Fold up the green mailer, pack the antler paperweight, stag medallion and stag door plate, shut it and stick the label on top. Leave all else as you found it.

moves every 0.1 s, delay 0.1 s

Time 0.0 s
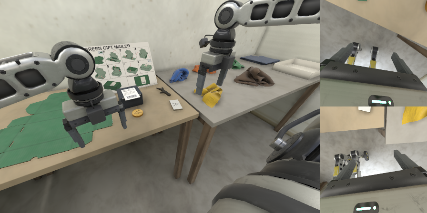C537 R547555351500600500582500557110e598496300 L460572310500600500582500558110e410527259 E465537

hold
R500498500 L500498500
R500492500e500492500 L500492500e500492500
R500483500e500483500 L500483500e500483500
R500476500e500477500 L500476500e500477500
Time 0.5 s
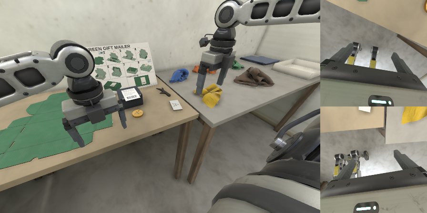C537 R547555351500600500582500557110e598496300 L460572310500600500582500558110e410527259 E465537

R500473500e500476499 L500473500e501475500
R500474500e499477499 L500474500e500476500
R500478500e500479500 L500479500e500479500
R500480500e500479500 L500480500e500480500
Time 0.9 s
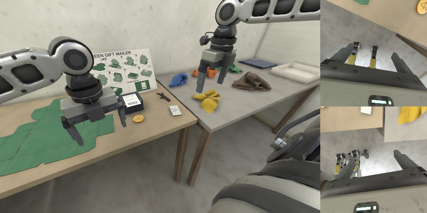C537 R547553351500600500582500557110e598496300 L460571310500600500582500558110e410528259 E465537

R500480500e500479500 L500480500e500480500
R500481500e500480500 L500480500e500480500
R500485500e501482501 L500485500e500482500
R500493500e501488501 L500493500e499489500
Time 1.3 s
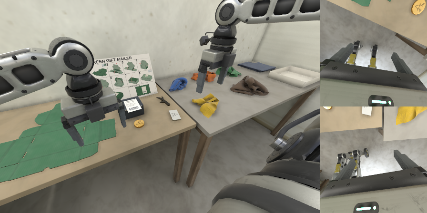C537 R547555351500600500582500557110e598496300 L460572310500600500582500558110e410528259 E465537

hold
hold
L500499500
hold
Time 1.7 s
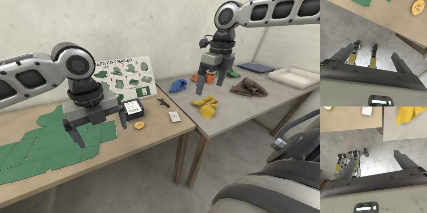C537 R547556351500600500582500557110e598496300 L460573310500600500582500558110e410528259 E465537

R500499500500500501460 L499499500500500499460
R499499498494505511460 L482503496501499493460
R498501495487510525460 L461508491501497485460
R490519492480511530480 L447510484502497483478
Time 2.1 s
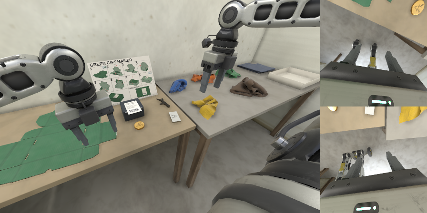C537 R547555350482598492584520550053e603503299 L452574308511599501580491559063e402532252 E465537

R481540488475508528500 L445509479504498486500
R474541487478503519500 L454507480504499492500
R471528489486498510500 L466506482503500497500
R471519490491496505500 L473504484502500499500e487501474
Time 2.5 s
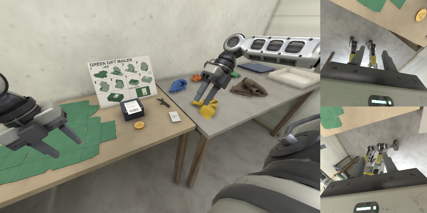C537 R537570345454582466575556534050e606523306 L433577300524597507577476559050e388539233 E465537

R472518491492495504500e487573520 L474505485501500500500
R469517491494494501500e475576522 L471506483
R461515490497491496500e461562527 L467508479500501503500
R454513489500488492500 L463508475500502504500
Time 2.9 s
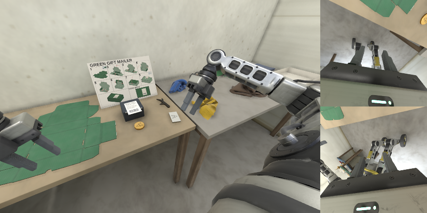C537 R520578340460579453572559538050e595551316 L418580291522597508578477558050e383539221 E465537

R458510495509488485500 L460509469499502506500
R468506505520491477500e450505530 L456510462498502508500
R476505515530496475500e463486525 L451509457496502511500
R482510522536502479500e479475518 L448504456494501514500
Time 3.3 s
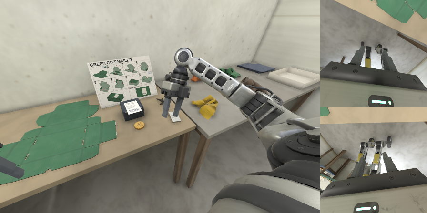C537 R507581343492598480580518557050e575556328 L399584274510599504582490557050e381539204 E465537

R489511521530503487500e491478510 L459499466495499513500
R496506511515502495500 L480499483497499507500
hold
hold
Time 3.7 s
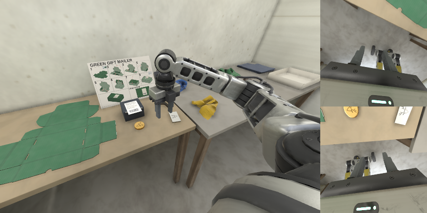C537 R505584348500600500582500557050e572550331 L390584267501600500582499558050e380537196 E465537

hold
hold
E502501
E519506
E549516
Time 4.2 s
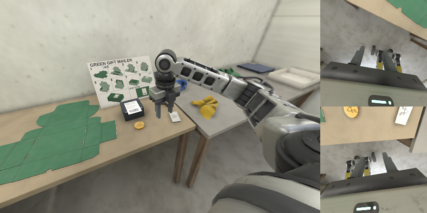C537 R507584347500600500583500556050e574550330 L391584269500600500583500556050e380537199 E466537

E582528
E604536
E608537
E591531
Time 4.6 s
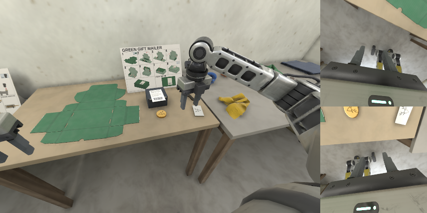C545 R551581338500600500598500521050e606548297 L414581309500600500598500522050e377535247 E488545

E559520
hold
hold
hold
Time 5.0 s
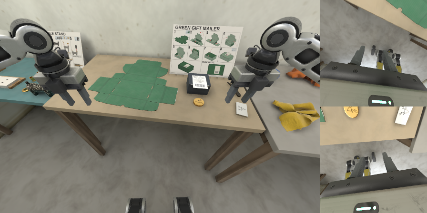C549 R571580327500600500600500501050e617546276 L431580325500600500600500502050e383533273 E500549

hold
hold
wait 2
B500500505
B500500515
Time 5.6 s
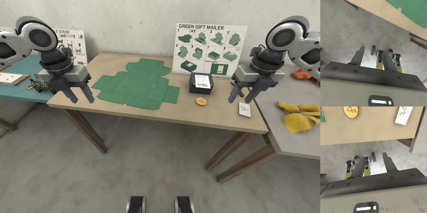C549 R572580327500600500600500500050e618546275 L432580326500600500600500501050e383533273 E500549

B500500527
L499500500 B500500537
R499500501 B500500547
B500500555
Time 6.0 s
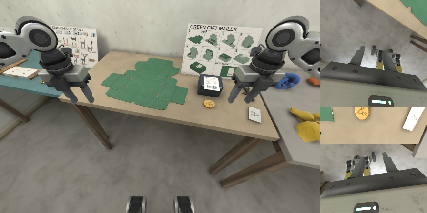C549 R572580327499600500600501500050e619546272 L432580326500600500600500501050e384533276 E500549

L499500499 B500500563
B500500569
B500500575
R499500500500499500500 B500500578
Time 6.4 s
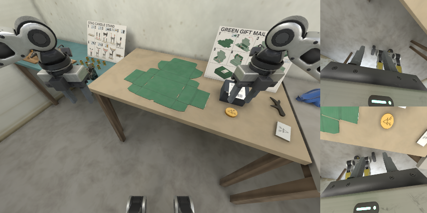C549 R572580327500600500600500500050e617546275 L432580326500600500600500501050e383533273 E500549

B500500580
B500500581
B500500580
B500500577
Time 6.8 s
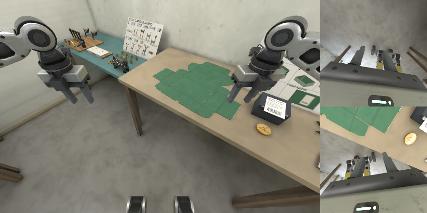C549 R571580327500600500600500501050e619546272 L432580326501600500600499501050e385533276 E500549

B500500572
B500500567
B500500560
R501500500 B500500552
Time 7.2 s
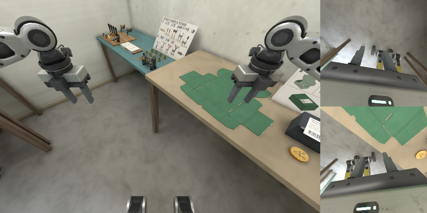C549 R571580327500600500600500501050e618546273 L432580326501600500600499501050e384533275 E500549

B500500543
B500500533
L501500501 B500500523
R501500499500501500500 B500500512
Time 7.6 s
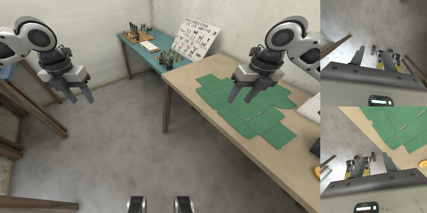C549 R572580327500600500600500501050e618546275 L432580326501600500600499501050e383533273 E500549

B503500504
B510500501
L501500501 B521500502
B532500505
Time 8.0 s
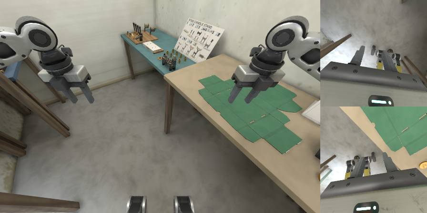C549 R572580327500600500600500500050e618546273 L432580326500600500600500501050e383533272 E500549

B542500507
B550500509
B557501509
B562501510
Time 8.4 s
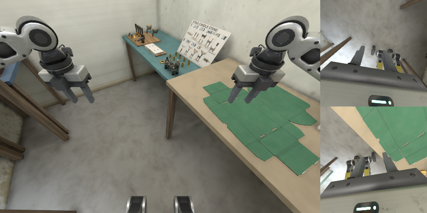C549 R572580327500600500600500500050e618546275 L432580326500600500600500501050e383533274 E500549

B566501511
B568501511
B569501511
B567500511
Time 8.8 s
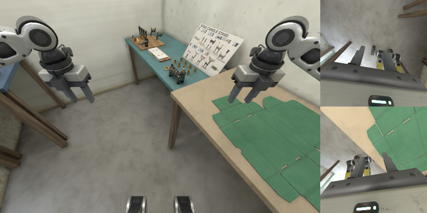C549 R572580327500600500600500500050e618546275 L432580326500600500600500501050e383533273 E500549

B564500511
B559500510
B553501509
B546501507
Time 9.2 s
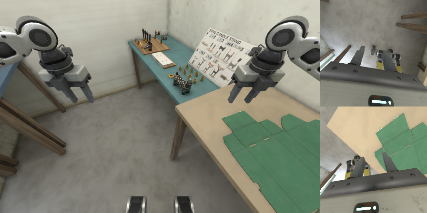C549 R572580327500600500600500500050e618546275 L432580326500600500600500501050e383533273 E500549

B537500506
B527500504
B516500503
B506500500
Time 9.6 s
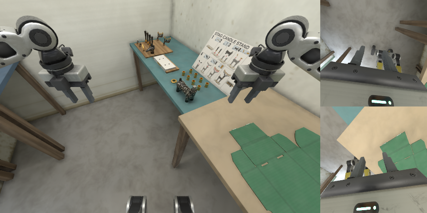C549 R572580327500600500600500500050e617546275 L432580326500600500600500501050e383533273 E500549

B500500495
B500500488
B501500479
R501500500 B502500471
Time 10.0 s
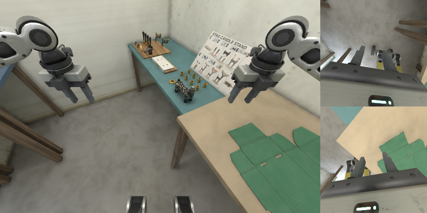C549 R572580327500600500600500500050e617546276 L432580326501600500600500501050e383533272 E500549

B503500463
B503500455
L501500501 B503500448
R501501500 B504500441
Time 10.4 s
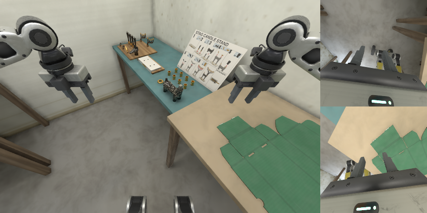C549 R572580326500600500600500500050e618546275 L432580326500600500600500501050e383533274 E500549

B504500436
B504500431
L500500500 B504499426
L500500500500501500500 B505499422
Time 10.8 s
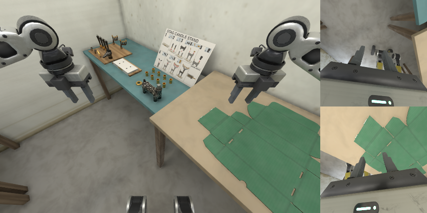C549 R572580326500600500600500500050e618546275 L432580326500600500600500501050e384533274 E500549

B505500419
B505500418
R500499499 B505500416
L501500500 B505499416
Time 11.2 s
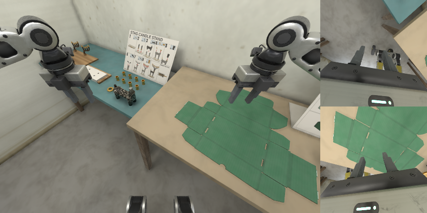C549 R572580326500600500600500500050e616546278 L432580326500600499600500500050e382533270 E500549

B505499416
R500500500 B504500418
B504500420
B504500424
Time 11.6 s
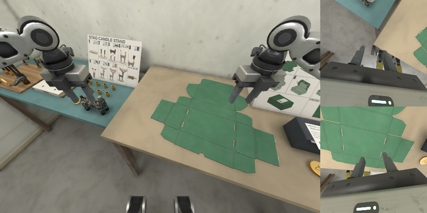C549 R572580326500600500600500500050e617546277 L433580326500600499600500500050e382533270 E500549

B505500427
B504500432
B504499437
L499499499 B503499444
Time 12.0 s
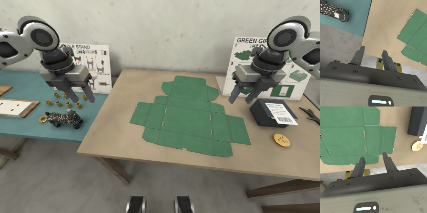C549 R572580326500600500600500500050e618546274 L433580326500600499600500500050e384533274 E500549

B503500450
R499500500 L499500500 B502500457
B502500465
R499500501 B502500473
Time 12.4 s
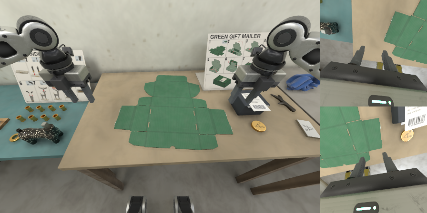C549 R572580326500600500600500500050e617546275 L432580326500600500600500500050e383533273 E500549

L500500499500499500500 B501500481
L499500499 B501500489
L499500499
hold
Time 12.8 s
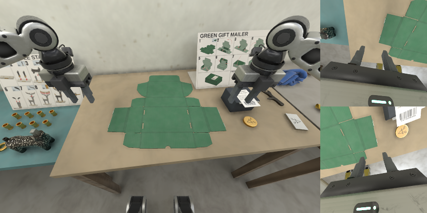C549 R572580327500600500600500500050e618546275 L432580326500600500600500501050e383533274 E500549

hold
hold
hold
R496506511497499504500e496497507 L507504509
R490512524495498507500e489499516 L515509519500500499500
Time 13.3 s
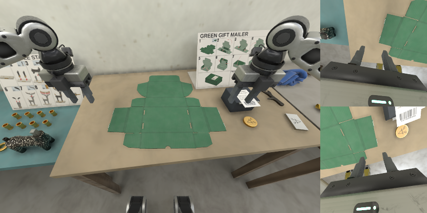C549 R572580327499600500600501501050e617546276 L432580326500600500600500501050e384534275 E500549

R484519537494499508500e478506526 L522515529500500498500
R479523544495499508500e468510533 L526519534500500498500
R475526548497499506500e461509536 L530521538500500498500
R474528550499500503500 L532523540501500498500
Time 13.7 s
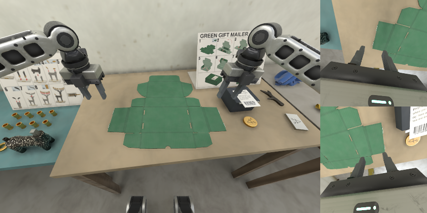C549 R563590346487599490599514502050e605549289 L444588341503600499600497501050e395537287 E500549

R475528551502501500500 L532524542501500498500
R477526548505501498500 L532524542501500498500
R481523540507501496500 L531522540501500498500
R486518530508501495500 L529520536501500498500
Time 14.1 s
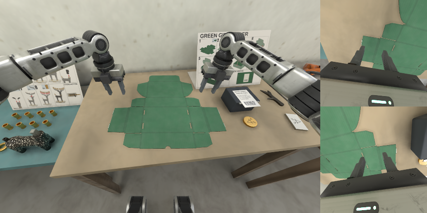C549 R553601365488599495599512502050e585550300 L457598358506600499600494501050e413542299 E500549

R493510517 L524516530501500498500
R498503507503501499500 L519512523501500498500
L510506513
L503502504
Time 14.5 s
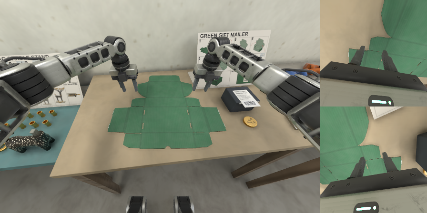C549 R551603369491600500600509501050e581550302 L465603368509600499600491501050e427544304 E500549

L500500501
L500500500
R500504500 L500503500
R500519499 L501519499
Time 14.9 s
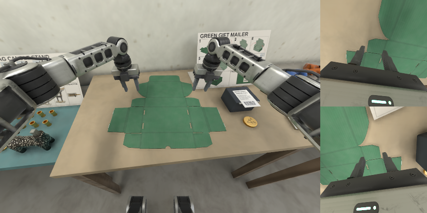C549 R551604369491600500600509501050e581550302 L465604368509600500600491501050e427544304 E500549

R499535499 L502535498
R499540499 L502540498
R498534500 L502534499
R497522499 L503522500
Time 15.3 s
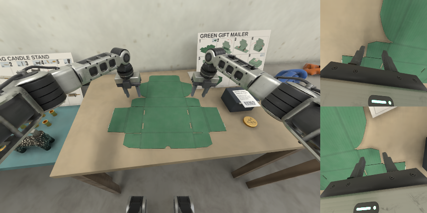C549 R551617369491600500600509501050e578556301 L466617368509600500600491501050e431551303 E500549

R496512500 L504511500
R494504500 L506504500
R492500500 L507500500e504496502
R493493500500499501500 L507493501500500499500
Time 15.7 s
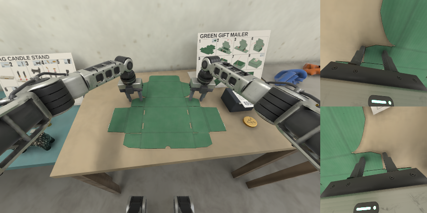C549 R549621369492600500600508501051e576557301 L467621368508600500600492501050e434552304 E500549

R494485500500499502500 L507485500500500498500
R491478500500500503500 L510478500500500497500
R489480500e503490503 L511479500
R498496501500500504500 L502496500500500496500
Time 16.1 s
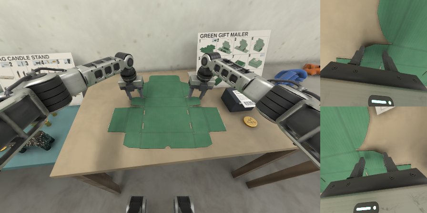C549 R548615369491600500600509501052e578555302 L469615368509600500600491502051e432549305 E500549

R509513501500499505500 L491514499500500495500
R509520500 L491520499
R503514500500500502500 L497514500
R495505500 L505505500500500498500
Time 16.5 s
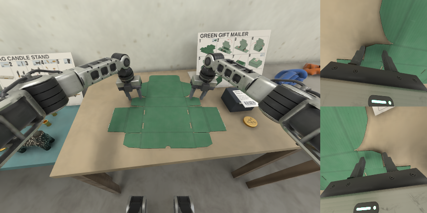C549 R550620369486599500599514502050e578556301 L467620368514599500599486502050e431552303 E500549

R492497500500500503500 L508497500500500497500
R490486500500500506500 L509486500500500494500
R488478500500500510500 L512478500500501490500
R484476499500500513500 L516475500500501487500
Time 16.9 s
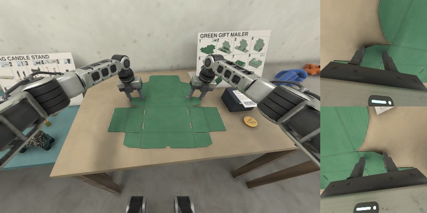C549 R547615369479598500598521501052e580556301 L469615368521598500598479502052e428551303 E500549

R480478499500499513500 L520478500500501487500
R477484499500499511500 L523484500500500489500
R480490500500500506500 L520490500500500494500
R490504501500500497500 L511504500500500503500
